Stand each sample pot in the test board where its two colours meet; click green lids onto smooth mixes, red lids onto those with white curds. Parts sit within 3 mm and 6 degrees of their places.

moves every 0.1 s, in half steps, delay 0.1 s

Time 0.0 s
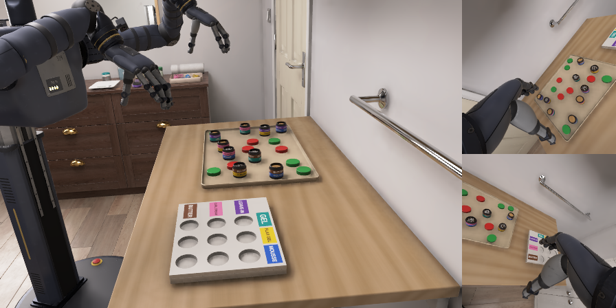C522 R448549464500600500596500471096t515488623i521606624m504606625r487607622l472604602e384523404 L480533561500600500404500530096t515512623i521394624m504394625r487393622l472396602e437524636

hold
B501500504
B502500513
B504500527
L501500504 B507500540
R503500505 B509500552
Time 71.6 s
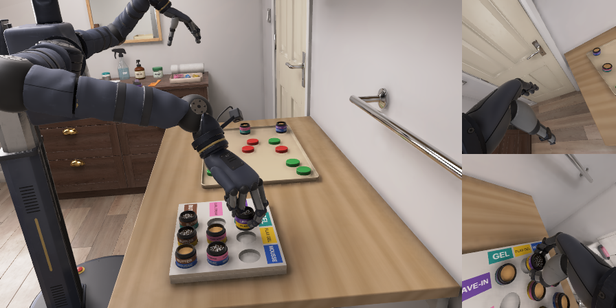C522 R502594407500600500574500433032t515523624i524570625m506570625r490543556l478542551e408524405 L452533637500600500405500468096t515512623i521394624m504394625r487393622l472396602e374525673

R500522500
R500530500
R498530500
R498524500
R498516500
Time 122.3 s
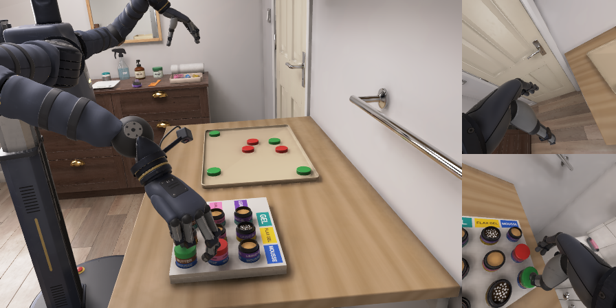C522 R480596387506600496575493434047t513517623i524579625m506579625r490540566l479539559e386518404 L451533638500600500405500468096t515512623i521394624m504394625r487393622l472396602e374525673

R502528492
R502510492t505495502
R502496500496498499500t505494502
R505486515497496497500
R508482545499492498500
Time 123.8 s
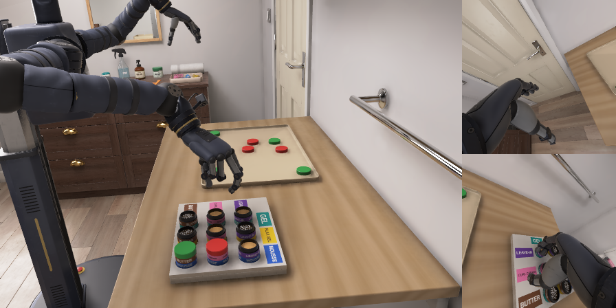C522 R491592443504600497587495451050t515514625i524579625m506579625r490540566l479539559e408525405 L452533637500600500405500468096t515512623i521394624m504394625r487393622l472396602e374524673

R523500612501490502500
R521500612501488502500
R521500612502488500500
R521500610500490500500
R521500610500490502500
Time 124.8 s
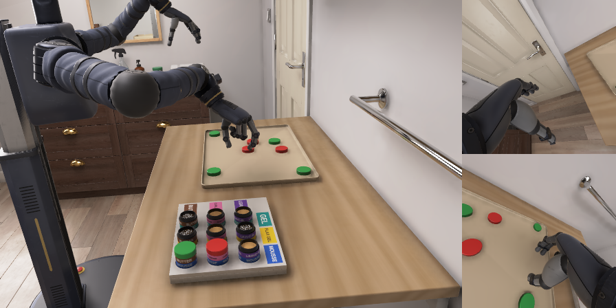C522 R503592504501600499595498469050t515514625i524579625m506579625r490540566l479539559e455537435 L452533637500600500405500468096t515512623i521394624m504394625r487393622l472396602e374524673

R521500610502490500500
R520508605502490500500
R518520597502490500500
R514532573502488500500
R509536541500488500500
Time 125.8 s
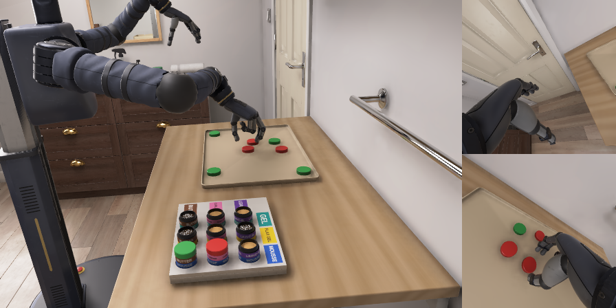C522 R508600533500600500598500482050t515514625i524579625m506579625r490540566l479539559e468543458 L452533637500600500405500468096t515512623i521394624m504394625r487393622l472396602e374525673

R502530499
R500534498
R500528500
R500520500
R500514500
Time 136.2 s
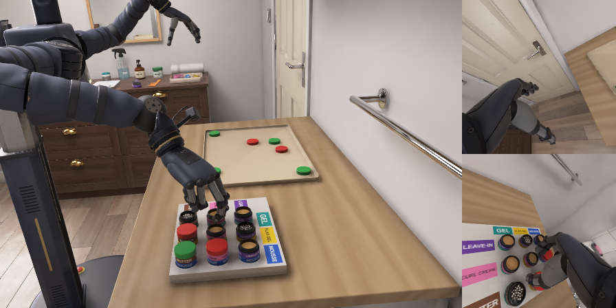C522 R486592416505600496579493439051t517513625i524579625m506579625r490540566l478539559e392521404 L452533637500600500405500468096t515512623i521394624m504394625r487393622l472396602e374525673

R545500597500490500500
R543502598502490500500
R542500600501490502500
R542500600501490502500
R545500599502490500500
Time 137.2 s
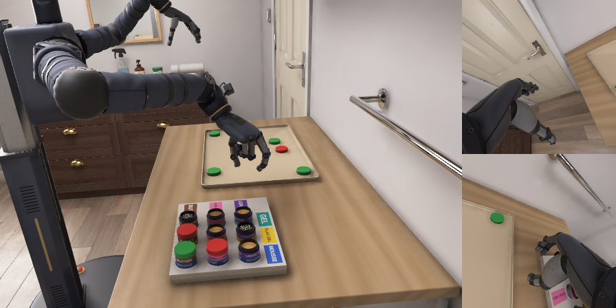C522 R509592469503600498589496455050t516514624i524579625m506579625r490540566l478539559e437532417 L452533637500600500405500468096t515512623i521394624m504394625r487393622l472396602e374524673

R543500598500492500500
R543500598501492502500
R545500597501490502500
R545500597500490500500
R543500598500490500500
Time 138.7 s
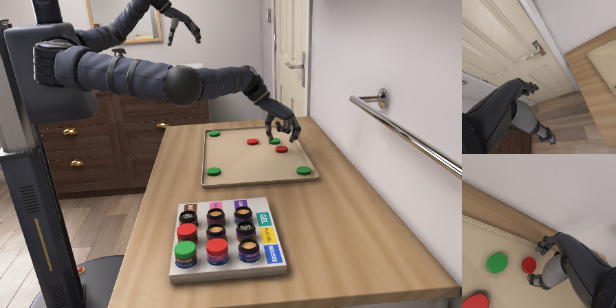C522 R535600529500600500598500478050t516514624i524579625m506579625r490540566l478539559e470541465 L452533637500600500405500468096t515512623i521394624m504394625r487393622l472396602e374524673

hold
R500502500
R500514498
R500528498502502500500
R500532500
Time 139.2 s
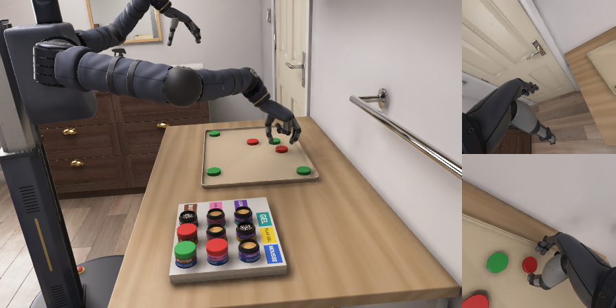C522 R536603529500600500597500477050t516514624i524579625m506579625r490540566l478539559e470543465 L452533637500600500405500468096t515512623i521394624m504394625r487393622l472396602e374524673

R500530502500500500500
R500522500
R500512500
R498506500
hold
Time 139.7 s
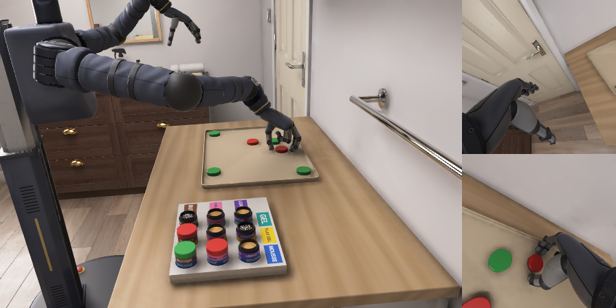C522 R536608529500600500597500477050t516514624i524579625m506579625r490540566l478539559e470545466 L452533637500600500405500468096t515512623i521394624m504394625r487393622l472396602e374524673

hold
Rt499500500
Rt499504500i499496500m500497500
Rt499506500i499493500m500493500
Rt500512499i499495500m500495500r500500499l500500499
Rt502528493i499488498m500489497r500500497l501500497
R502502499t504541484i498481495m499482493
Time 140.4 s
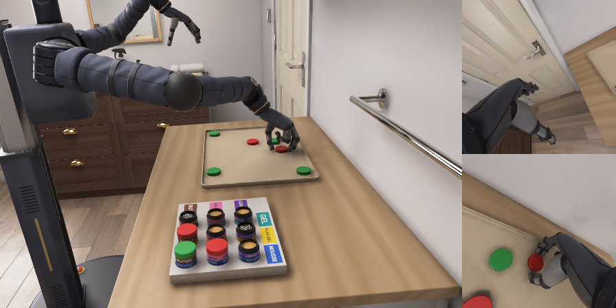C522 R535608529500600500597500477036t515522624i523573625m506573625r490540565l478539559e470545466 L452533637500600500405500468096t515512623i521394624m504394625r487393622l472396602e374524673

Rt504540483i498477494m499479492r500500497l501501497
R500498500t504539483i498476493m499478492r500500497
R500480500r500500497l500500498
R499458498500504500500t504536485i497479494m500481493r500500497l500500498
R495438485500508500500t503531489i497484496m501486496r500500497l500500498
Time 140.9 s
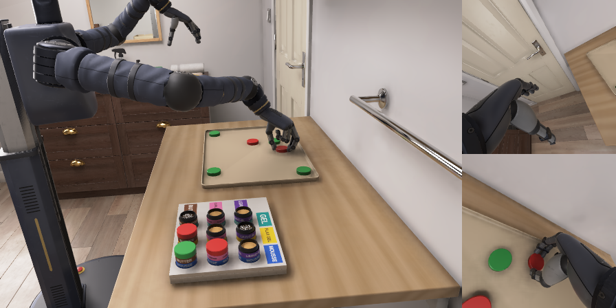C522 R536606529500600500597500477031t515525624i525571625m505571624r490540561l479540555e470543465 L452533637500600500405500468096t515512623i521394624m504394625r487393622l472396602e374524673

R491430469500510500500t502525492i498488497m501489497l500501498
R485440443500510500500t502520495i498490498m501491498r500501498l500501498
R479458423500510502500t501515496i498492498m500493498
R475476406500510502500t501513497i499493498m500494498r500501499l500501499
R473490397500510500500t501512497r499501499l500501499
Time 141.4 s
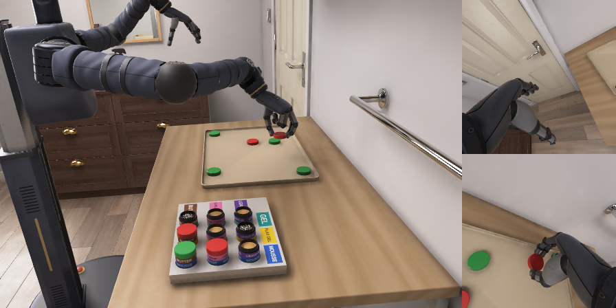C522 R532591515500600500595500468033t515524624i523572625m506572625r491541557l479541552e465536451 L452533637500600500405500468096t515512623i521394624m504394625r487393622l472396602e374524673

R469496394500512500500t502518495i499490498m500491497
R469498394500512500500t503527492i498486497m500487496r499501499
R469500394500510502500t504531489i498484496m500485495r500502499
R471502395500510502500t504532489i498484496
R471500395500510500500i498483496m500484495
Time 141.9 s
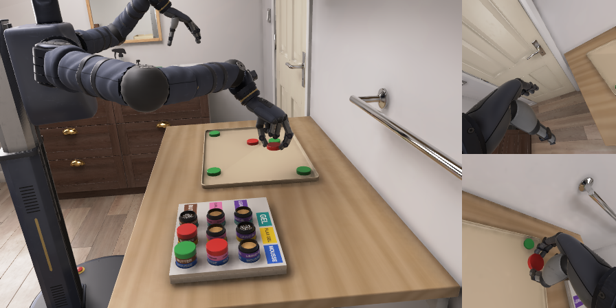C522 R524590486500600500591500459032t515524624i524571625m506572625r490543556l478542551e451534429 L452533637500600500405500468096t515512623i521394624m504394625r487393622l472396602e374525673

R469500394500512500500t503530490
R469500394500512502500t503528491i498485496m499486496
R469500394500510502500t503524493i498488497m499489497
R471500395500510500500t502520495i498490498m500491497
R470500392500512500500t502516496i498492498m500493498
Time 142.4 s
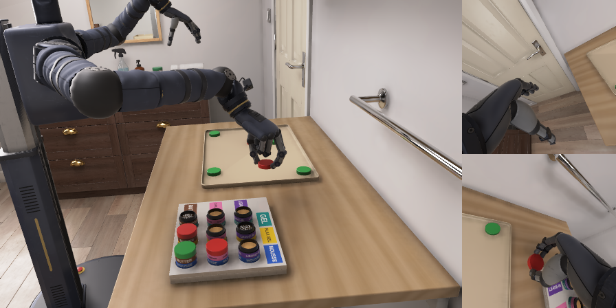C522 R516590457500600500586500450032t515524624i524571625m506571625r490543556l478542551e432531414 L452533637500600500405500468096t515512623i521394624m504394625r487393622l472396602e374525673

R470500392500512500500t502514497i498493498m500494498
R471500395500510500500t502513497
R471500395500510500500t501516496i499491498m500493497
R469500394500512500500t502523494i499488498m500490497
R469502394500512500500t502526492i499487497m500488496
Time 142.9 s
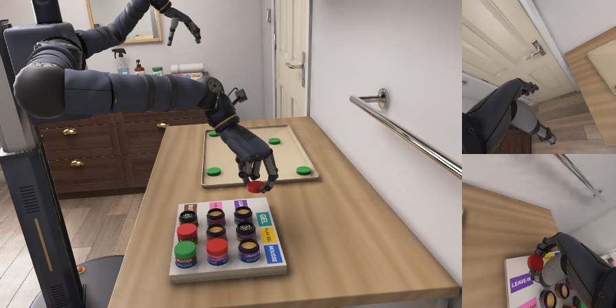C522 R507590425500600501580500440033t516523624i524571625m506571625r490543556l478542551e414526407 L452533637500600500405500468096t515512623i521394624m504394625r487393622l472396602e374524673

R472504401500510500500t502527491i498486496e452492487
R479508425498510500500t502526492
R487510452498510500500t501524493i498487497
R493508478
R497502493500502500500t501523493i498488497m500489497
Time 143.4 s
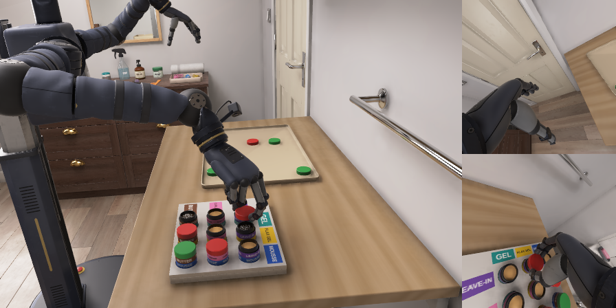C522 R502592408500600500575500434032t515524624i524571625m506571625r490543556l478542551e407525405 L452533637500600500405500468096t515512623i521394624m504394625r487393622l472396602e374524673

R500500500t502521494m500490497
Ri499489497
R500502500t502519495m500491497
R502510500i499490498
R501518502
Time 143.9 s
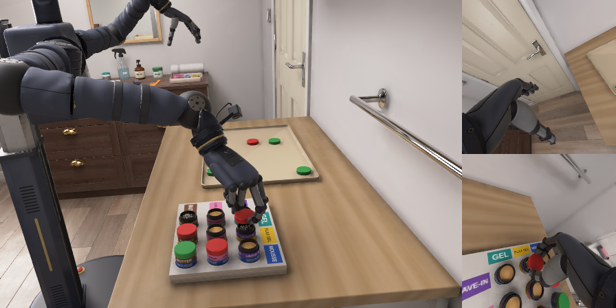C522 R502593407500600500575500433033t515523624i524571625m506571625r490543556l478542551e407525405 L452533637500600500405500468096t515512623i521394624m504394625r487393622l472396602e374524673

R500520502i498489498
R500518500t501520495
R502512500i498488497m501490497
R500510502
R500508500i499489497m500491497
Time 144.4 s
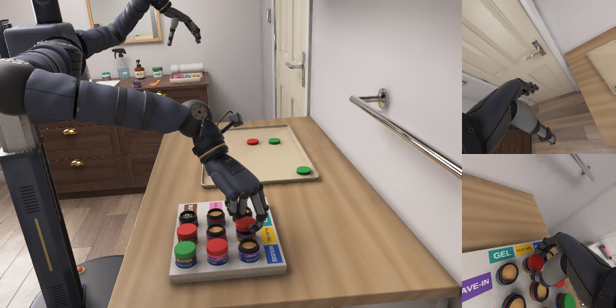C522 R503597408500600500575500433033t515523624i523571625m506571625r490543556l478542551e408525405 L452533637500600500405500468096t515512623i521394624m504394625r487393622l472396602e374524673

R500506500
hold
hold
Rt502516496i498492498m500493498
Rt501505499i499497499m500498499
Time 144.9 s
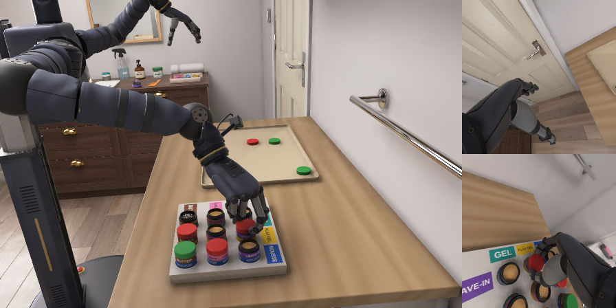C522 R503598408500600500575500433033t515523624i524571625m506571625r490543556l478542551e409525405 L452533637500600500405500468096t515512623i521394624m504394625r487393622l472396602e374524673

Rt500499500i500501500m500501500
Rt500498500i500502500m500502500
Rt500497500i500503500m500503500
Rt500496500i500504500m500504500
Rt500493500i500506500m500506500r500498504l500498504
Rt500495500m500504500r500499503l500499503
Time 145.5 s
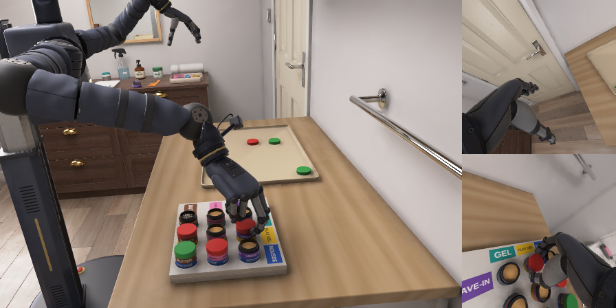C522 R503598408500600500575500433045t515517624i524576625m506577625r490543557l478541552e409525405 L452533637500600500405500468096t515512623i521394624m504394625r487393622l472396602e374524673

Rr500498506l501498505
Rr500499504l500500503
Rr500500504l500500503
Rr500500502l500500502
Rr500500502
R500496500r500500502l500500501
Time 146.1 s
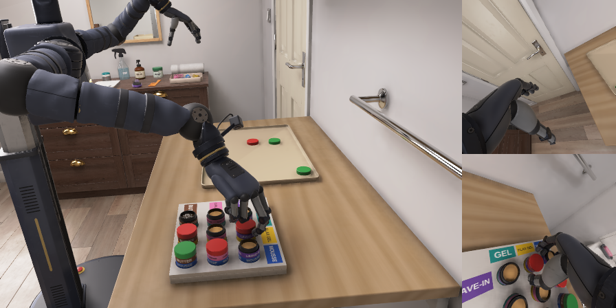C522 R503598408500600500575500433050t515514624i524579625m506579625r490541564l478540558e409525405 L452533637500600500405500468096t515512623i521394624m504394625r487393622l472396602e374524673

R500490500r500500502l501500501
R500484500r500499501
R502480499
R511482488497500497500l500499501
R522486478495500495500
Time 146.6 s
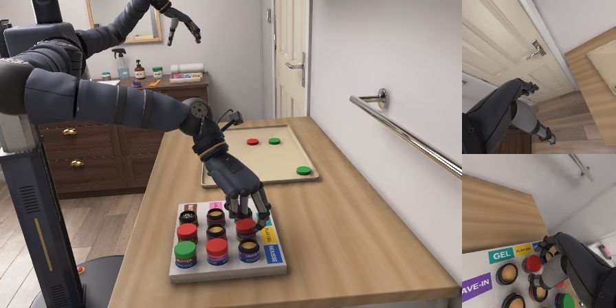C522 R504594406501600499574498433050t515514624i524579625m506579625r490540566l479540559e408525405 L452533637500600500405500468096t515512623i521394624m504394625r487393622l472396602e374524673

R526494477494500492500
R523500481494500492500
R513506487
R503508495
R500508498
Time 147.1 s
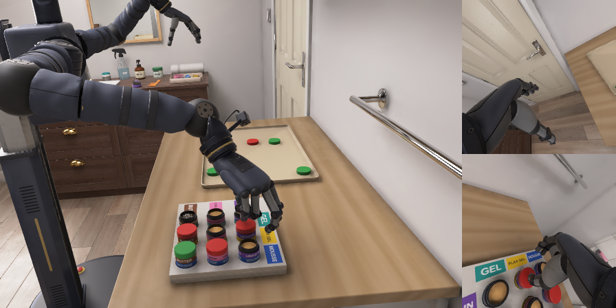C522 R509594402506600495574493434050t515514624i524579625m506579625r490540566l479539560e411526406 L452533637500600500405500468096t515512623i521394624m504394625r487393622l472396602e374524673

R500510500
R500514500498500500500
R500522500
R500532500
R500540498
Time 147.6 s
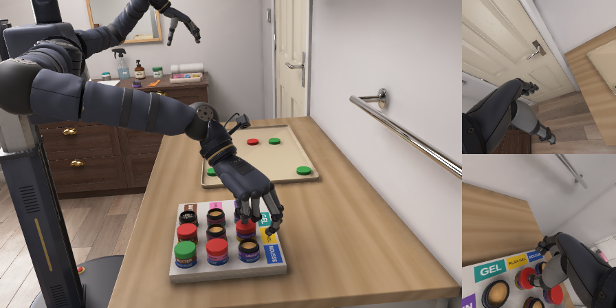C522 R508596402506600495574492433050t514514624i524579625m506579625r490540566l479539560e412526406 L451533637500600500405500468096t515512623i521394624m504394625r487393622l472396602e373524673

R499540496t503500501
hold
Rt504497502
hold
R501536494t505497502
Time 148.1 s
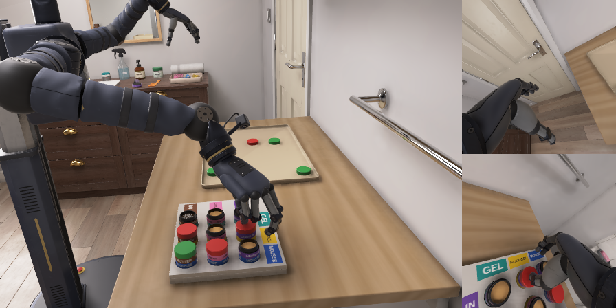C522 R508596403506600497575493434048t513516623i524579625m506579625r490540566l479539560e412526406 L451533638500600500405500468096t515512623i521394624m504394625r487393622l472396602e373525673

R501520494t505496502
R503504497
R504492507496498499500t504495501
R502484527499492498500
R500480562499490498500t501499500
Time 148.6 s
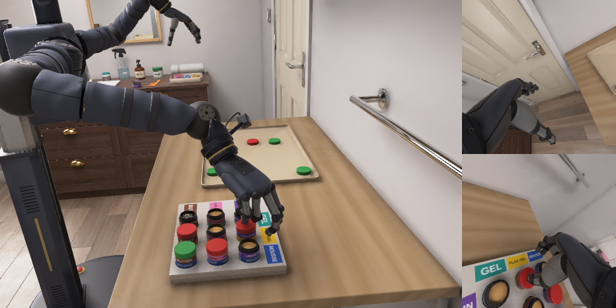C522 R509595404505600496576494435051t518513625i524579625m506579625r490540566l479539560e411525406 L452533636500600500405500468096t515512623i521394624m504394625r487393622l472396602e374525673

R501484591498490500500t498501499
R506494606500488502500t497502499
R507500609501488502500
R505502610501488502500
R504500612501490502500
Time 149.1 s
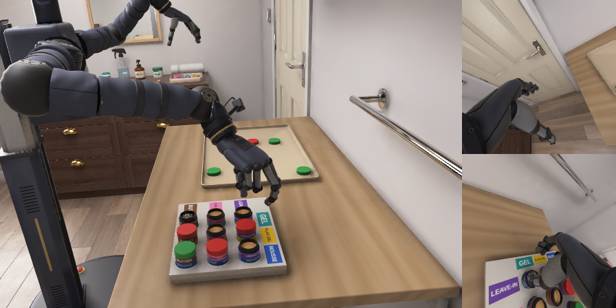C522 R510592429505600496582494443050t515514624i524579625m506579625r490540566l479539560e418527408 L452533637500600500405500468096t515512623i521394624m504394625r487393622l472396602e374524673

R504498612500490500500
R504498612500488500500
R504500612501488502500e561514529
R504502612501488502500e567510536
R504500612501488502500
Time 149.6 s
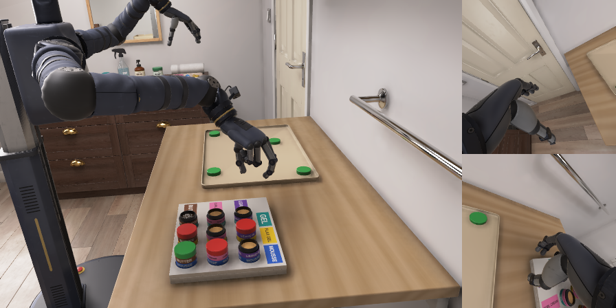C522 R511592463504600497588495453050t515514624i524579625m506579625r490540566l479539560e434531415 L452533637500600500405500468096t515512623i521394624m504394625r487393622l472396602e373524673

R504500612501488502500
R504500612501488502500
R505500610500488502500
R505500610500490500500
R504500612502490500500
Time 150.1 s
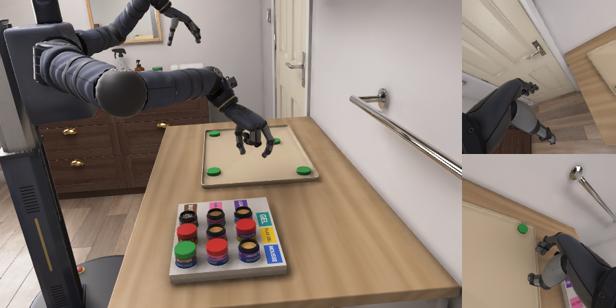C522 R512592493503600498593497463050t515514624i524579625m506579625r490540566l479539560e452536431 L452533637500600500405500468096t515512623i521394624m504394625r487393622l472396602e374524673

R503500612501488502500
R505498610501488502500
R504498612502488500500
R504500612500488500500
R504502612500488500500
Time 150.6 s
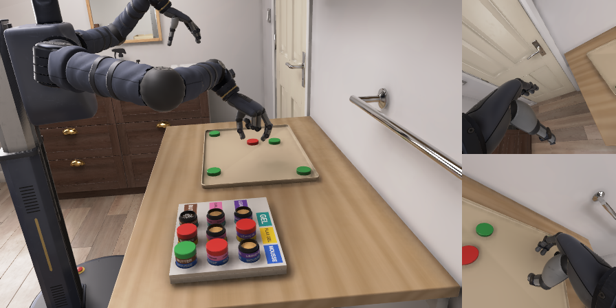C522 R513592521502600499596498472050t515514624i524579625m506579625r490540566l479539560e466539453 L452533637500600500405500468096t515512623i521394624m504394625r487393622l472396602e374524673

R503506610502488500500
R503516599502490500500
R503526585502490500500
R501534556501488502500
R502534527501488502500
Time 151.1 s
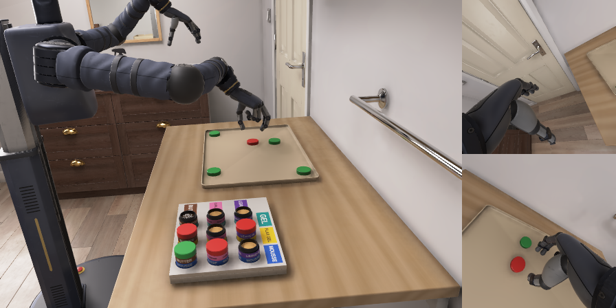C522 R513596548500600500598500482050t515514624i524579625m506579625r490540566l479539560e471542473 L452533637500600500405500468096t515512623i521394624m504394625r487393622l472396602e374524673

R500522508
R500508502500498498500
hold
hold
R500514498
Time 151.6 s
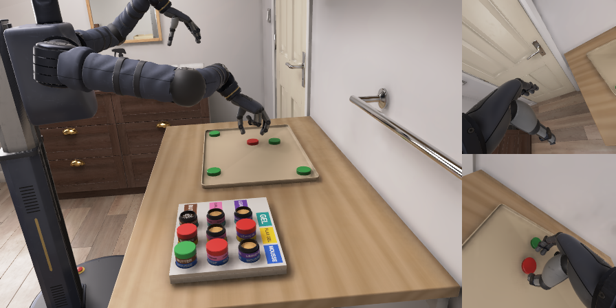C522 R514600550500600500599500487050t515514624i524579625m506579625r490540566l479539560e471544474 L452533637500600500405500468096t515512623i521394624m504394625r487393622l472396602e374524673

R500530498
R500534500
R500528500
R498522500
R498514500
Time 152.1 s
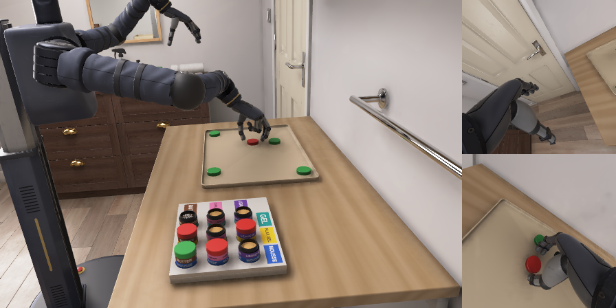C522 R514607550500600500599500486050t515514624i524579625m506579625r490540566l479539560e471547475 L452533637500600500405500468096t515512623i521394624m504394625r487393622l472396602e374525673

hold
hold
Rt500504500i500496500m500496500
Rt500507500i500493500m500493500
Rt501512499i500495500m500496500r500500499l500500499
Rt502528493i499488498m500489497r500500497l501500498
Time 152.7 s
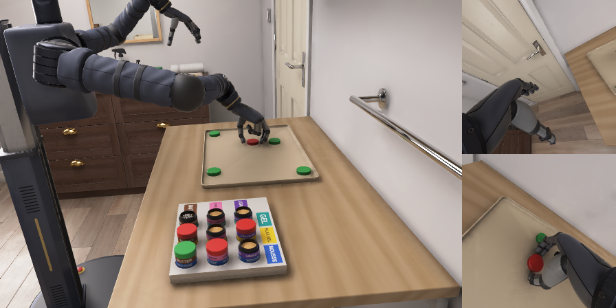C522 R513608550500600500599500486041t515518624i524574625m506574625r490540566l479539560e471547475 L452533637500600500405500468096t515512623i521394624m504394625r487393622l472396602e374525673

Rt504541484i498480495m499481493l501500497
Rt504540483i498477494m499478492r500500497
R500498500i497476493m500477491r500500497l501500497
R500482500m500478492r500500497
R499460496500502500500t503535485i497480494m500482493r500500497l500501498
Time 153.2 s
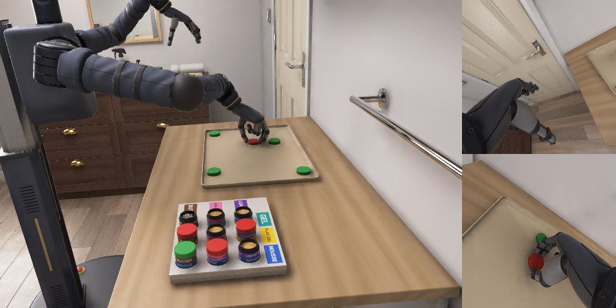C522 R513608550500600500599500486032t516525624i524571625m506571624r490540561l479539555e471547474 L452533637500600500405500468096t515512623i521394624m504394625r487393622l472396602e374525673

R495440485500508500500t503530489i498485496m500486495r500501497l500500498
R490432471500512500500t502523493i498488497m500489497l500500498
R483440449500512500500t501518495i498491498m500491498r500501498l500501498
R476456427500512502500t501515496i499492498m500493498
R470476411500512502500t501513497i499493499r499501499
